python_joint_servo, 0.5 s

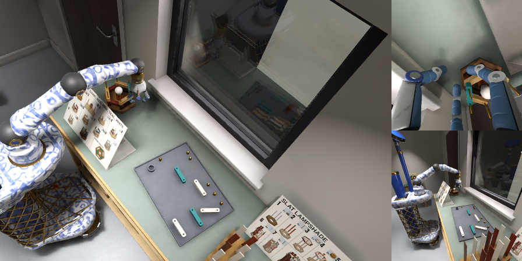R joints 18 52 22 62 -18 68 -111, 654 -68 171, 1 0 -100, -41 91 0, 44, tips 0 -30 146, 26 15 147, -26 15 147. Torso joints 586. Base. Camera 54 -871 1423, 47 30 -83, 71 -69 15
arm.servo_j([0.306, 0.905, 0.376, 1.089, -0.313, 1.189, -1.938])
arm.gripper.move(0.044)
arm.move_thumb(0.000, -0.030, 0.146)
arm.move_index(0.026, 0.015, 0.147)
arm.move_middle(-0.026, 0.015, 0.147)
torso.move(0.586)
base.move(0.000, 0.000, 0.000)

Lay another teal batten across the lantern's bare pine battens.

arm.servo_j([0.479, 0.888, 0.212, 1.173, -0.187, 1.091, -1.511])
arm.move_index(0.025, 0.016, 0.146)
